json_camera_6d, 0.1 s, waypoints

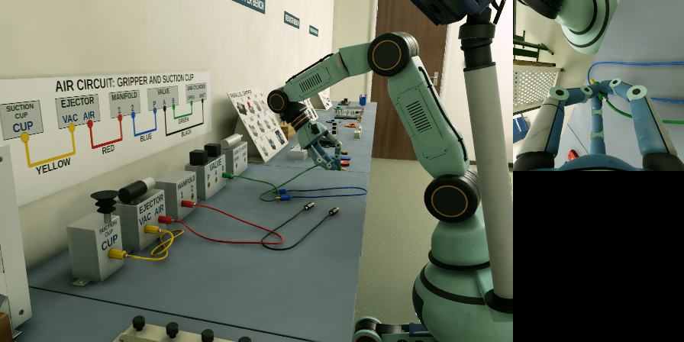R 234 -19 1196, 62 79 -7, -68 57 46, 6, tips 0 -7 142, 12 3 144, -12 3 144. Base. Camera 371, 0 -97 -26
{"arm": {"position": [0.234, -0.019, 1.196], "rotation": [-0.398, 0.234, -0.887, -0.680, 0.573, 0.457], "gripper": 0.006, "thumb": [0.000, -0.007, 0.142], "index": [0.012, 0.003, 0.144], "middle": [-0.012, 0.003, 0.144]}, "base": [0.000, 0.000, 0.000]}

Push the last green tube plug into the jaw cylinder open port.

{"arm": {"position": [0.230, -0.029, 1.212], "rotation": [-0.510, 0.220, -0.831, -0.688, 0.476, 0.548], "gripper": 0.012, "thumb": [0.000, 0.008, 0.132], "index": [-0.015, -0.009, 0.124], "middle": [0.015, -0.009, 0.124]}, "base": [-0.001, 0.000, 0.000]}
